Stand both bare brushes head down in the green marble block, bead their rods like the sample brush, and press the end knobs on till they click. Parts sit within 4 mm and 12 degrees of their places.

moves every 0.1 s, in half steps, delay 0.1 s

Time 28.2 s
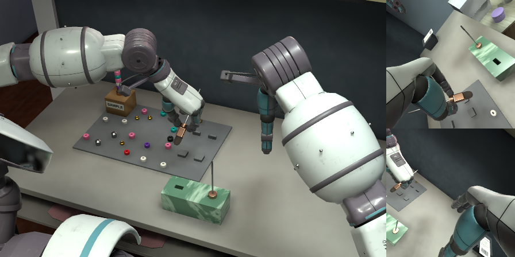C537 R539690501500600499527501596119t521486652i530630654m506630655e580699393 L490729553501592538407487535005t521461653i524425655m509445579e353681544

L498506436536504487500e472480496
L497508434536502487500
L496508432538502487500
L497510434538504487500
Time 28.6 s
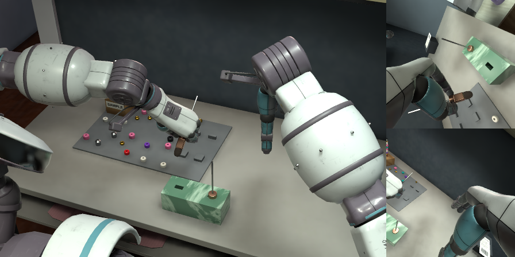C537 R539690501500600499527501596119t521486652i530630654m506630655e580699393 L489730541510578561407487533005t521461653i524425655m509445579e349678543

L496510439536504487500
L497512445536502487500
L497512450539502488500e523524503
L499512451537502489500e529528503
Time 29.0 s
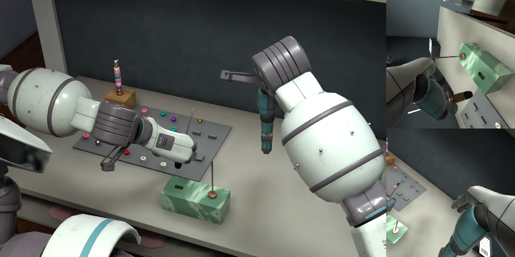C537 R539690501500600499527501596119t521486652i530630654m506630655e580699393 L489732530518558579406487531005t521461653i524425655m509445579e352683544

L498514449532502489500e534530503
L497516451525500492500e536528503
L497522456e532524504
L500514470504500498500e522514502
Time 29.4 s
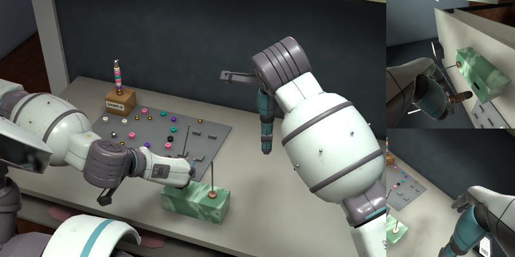C537 R539690501500600499527501596119t521486652i530630654m506630655e580699393 L488734520522543588405488530005t521461653i524425655m509445579e359689544

L500512485
hold
hold
hold
L500500500499498498500
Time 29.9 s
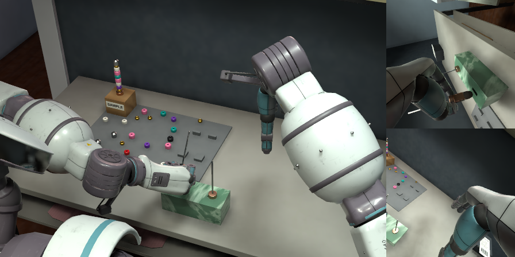C537 R539690501500600499527501596119t521486652i530630654m506630655e580699394 L488735518522543588405488530005t521461653i524425655m509445579e360690544

L498504501494496492500
L496508502494496490500
L496510502
L497510499
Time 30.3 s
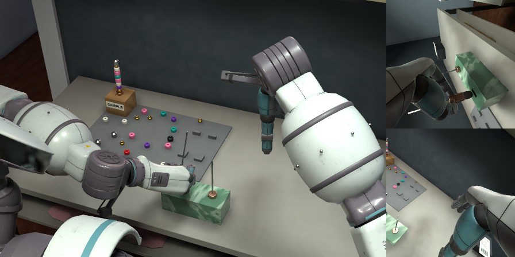C537 R539690501500600499527501596119t521486652i530630654m506630655e580699394 L488736518522545587404494528005t521461653i524425655m509445579e358694544

L499512498
L499512498
L497510499t503485496m500499500
L497510499
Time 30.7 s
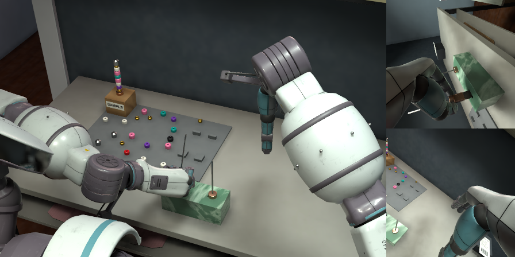C537 R539690501500600499527501596119t521486652i530630654m506630655e580699394 L487739518522544587404493528005t521461653i524425655m509445579e358696544

L497510499
L499512498
L497512499
L497512499
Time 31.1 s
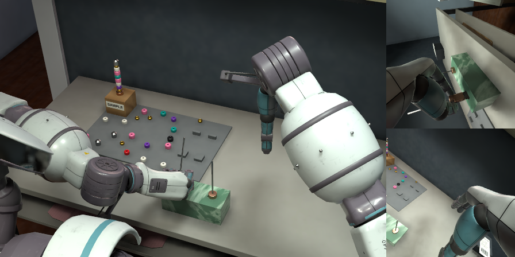C537 R539690501500600499527501596119t521486652i530630654m506630655e580699394 L487741518522544587404494528006t521461653i524425655m509444579e358698544

L497510499
L497512497501500497500e497506499
L497512497504500494500
L497514499507500491500
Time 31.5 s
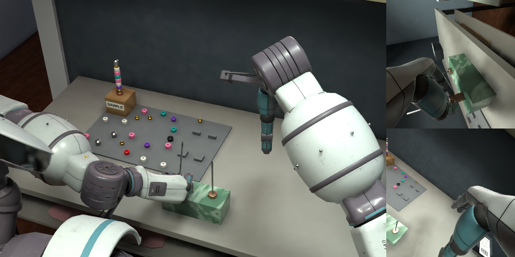C537 R539690501500600499527501596119t521486652i530630654m506630655e580699393 L486743518523544587404495528006t522461653i524424655m509444579e357700544

L497514499507500491500
L497514499506500489500
L497512499506500489500
L497514497507500491500
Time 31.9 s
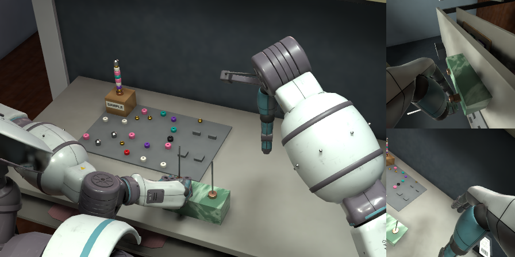C537 R539691501500600499527501596119t521486652i530630654m506630655e580699393 L486746517526538589404501528006t522461653i524425655m509444579e355707543

L497512499507500491500
L497512499505500491500
hold
hold
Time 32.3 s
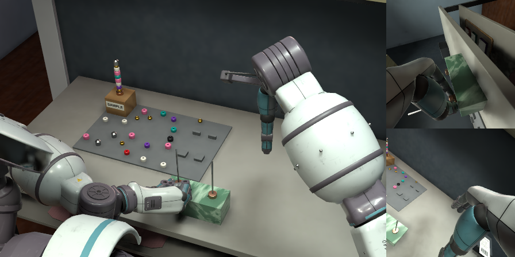C537 R539690501500600499527501596119t521486652i530630654m506630655e580699393 L486748517528533590404506528006t522461653i524425655m509444579e354712543

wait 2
Lt501492498i501507498
Lt500499500i500501500
Lt500501500i500499500
Lt500501500
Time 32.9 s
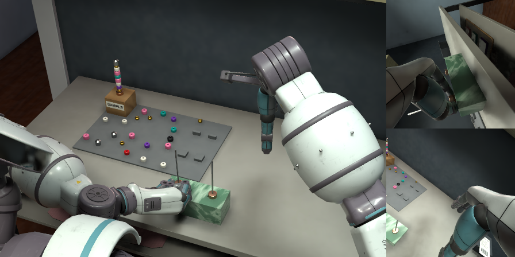C537 R539690501500600499527501596119t521486652i530630654m506630655e580699393 L486748517528533590404506528007t522461654i523423655m509444579e354712543

Lt500501500i500499500
Lt500501500
Lt500505500i499495500m500500501
Lt500506499i499494499m500499504
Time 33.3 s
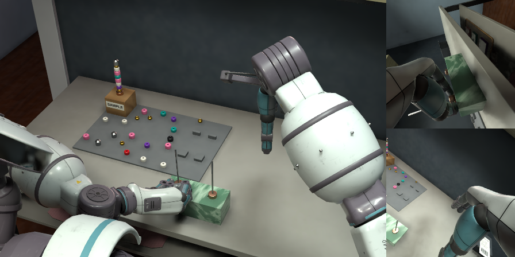C537 R539690501500600499527501596119t521486652i530630654m506630655e580699393 L486748517528533590404506528010t521463654i523422655m509444579e354712543

Lt500504500m500502508
Lt500501500i500498500m500502510
L496496491
L490490476m499499504e507494501
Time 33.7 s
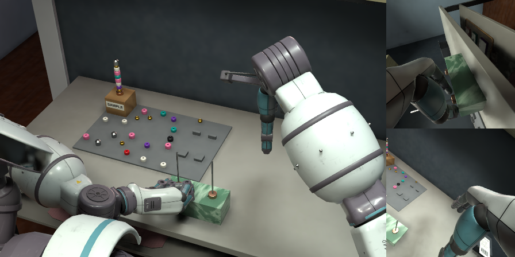C537 R539690501500600499527501596119t521486652i530630654m506630655e580699393 L486748517528533590404506528016t521468653i523416655m509446588e354712543

L487480462496498500500m500500503e516492502
L484470457489494500500m500500503
L486464460482490499500
L490464471478486498500
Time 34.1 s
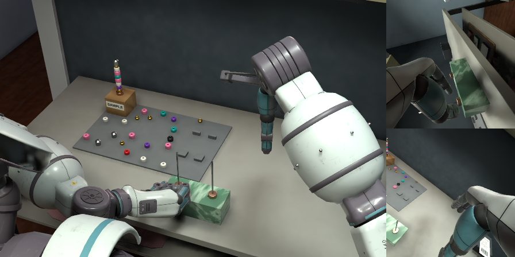C537 R539690501500600499527501596119t521486652i530630654m506630655e580699393 L482743509526537589404507525016t521468653i523416655m509446592e358711543

L495470483480486498500
L498478490486490497500
L498488494493494499500
hold
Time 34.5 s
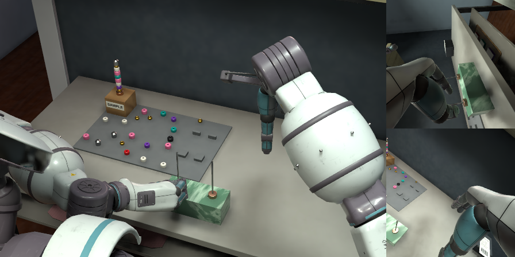C537 R539691501500600499527501596119t521486652i530630654m506630655e580699393 L481738506520548585402511516016t521468653i523416655m509446593e361712543

L500498500
L502498499500500500500e501492502
Le501492502
L500500500
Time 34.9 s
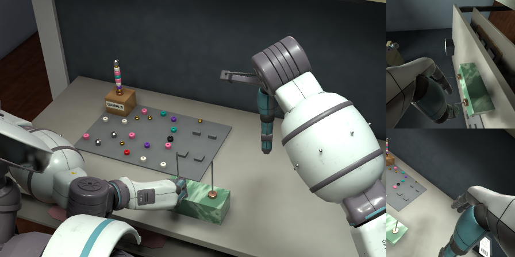C537 R539690501500600499527501596119t521486652i530630654m506630655e580699393 L481738506519548585402512516016t521468653i523416655m509446593e362711543

Lt500501500i499498500
Lt500511502i499487502
Lt500526502i498470501
Lt500537500i499465499
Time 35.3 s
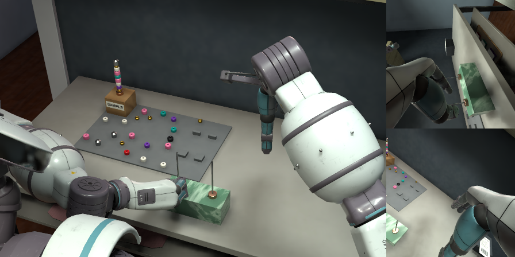C537 R539690501500600499527501596119t521486652i530630654m506630655e580699393 L481738506519549585402511516027t521474655i522408656m509446593e362711543

Lt500534497i500470496
Lt501522496i501483496
hold
hold
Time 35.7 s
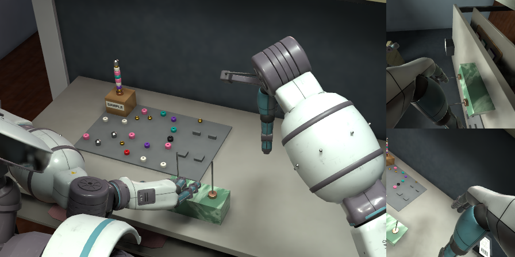C537 R539690501500600499527501596119t521486652i530630654m506630655e580699393 L481738506519548585402511516082t521512652i522372653m509446593e362711543

Lt500501500i500499500
hold
hold
hold
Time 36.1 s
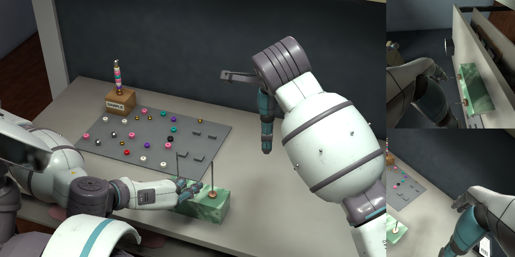C537 R539690501500600499527501596119t521486652i530630654m506630655e580699393 L481738506519549585402511516085t522514652i522371653m509446593e362711543

hold
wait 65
L500476500t500497501i500508502
L500450500t500493501i500512502
L501422502t500490501i500514501e504444509
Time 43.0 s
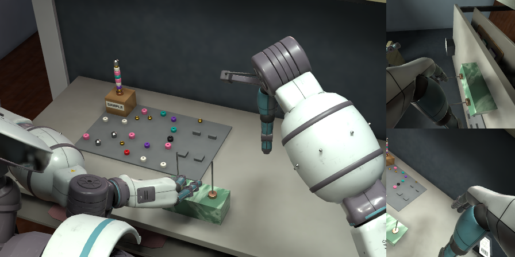C537 R539690501500600499527501596119t521486652i530630654m506630655e580699393 L481733506519548585402511516078t522510653i522378654m509446593e362709543

L503410507497500499500t500490500i500511500e504434505
L504424516496498500500t499490500i499510500e494448507
L505454528493496499500t499490500i499510499e489472500
L508490551t500489500i500511493e471496499
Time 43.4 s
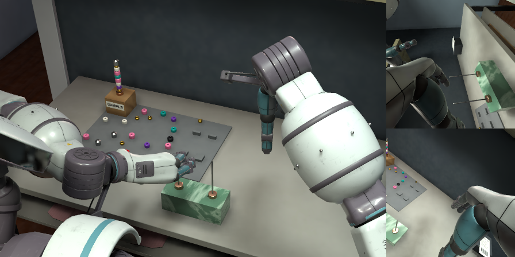C537 R539690501500600499527501596119t521486652i530630654m506630655e580699393 L482718509519551584402512514057t521497653i521393654m509446593e361698544

L513510573495496498500t501490499i502510488e458512498
L512522582488492498500t501490493i503509484e458522498
L514522581481490497500t502489485i503508488e469522498
L514520576474486495500t502490482i502509493e478522498
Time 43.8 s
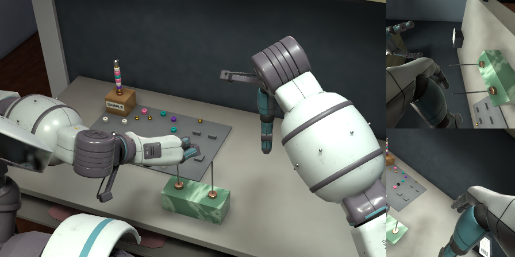C537 R539690501500600499527501596119t521486652i530630654m506630655e580699393 L484722524515558580401514508035t523482646i524407637m509446593e354701544

L513520575470482495500t501492487i501510498e486524497
L515518578467482494500t500492494i501510500e488522496
L515522583467482494500t500491498i501505500e492522497
L516526591467482494500t500492500i501505500e492524497
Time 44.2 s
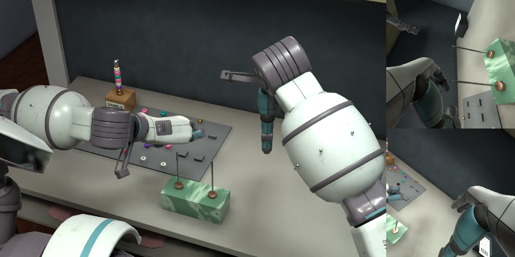C537 R539690501500600499527501596119t521486652i530630654m506630655e580699393 L487727540507575566402517491019t524471634i526419636m509446593e352706543

L516528597467482494500t500494500i500504500e498522496
L517530603467482494500t500493500e503520497
L517532605469482493500t500501499i500502499e510520498
L517532605470482495500t501496498i502507497m500500497
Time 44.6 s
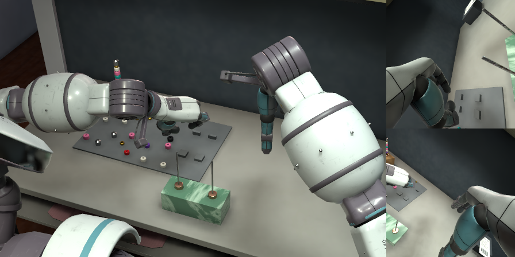C537 R539690501500600499527501596119t521486652i530630654m506630655e580699393 L491734560502588547405516474010t524464633i526422635m509446593e353710543

L516532602470482495500t500501500i500501500m499500500
L515530595469482493500t500497501i500499501m500500501
L514530592469480493500t500499500i499499501e532514498
L513530583469480493500t501494497i501505497m500500497e536508498
